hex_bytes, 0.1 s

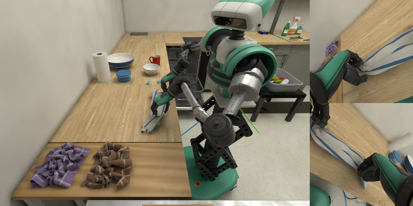R 77 576 970, 1 100 0, -100 1 -3, 0, tips 17 44 124, 21 57 125, 4 49 126, -12 48 122, -28 50 109. L 28 584 756, 0 100 0, 100 0 0, 36, tips 15 -22 124, 21 -72 125, 4 -73 125, -12 -73 121, -28 -75 109. Base. Camera 1557, -1 57 82, 100 1 0

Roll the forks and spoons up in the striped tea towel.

800800800800800800FFF8008008008008008008008008008008008008008008007E17DE7747EC800801A0D800800800800800800800800800800800800800800800800800800
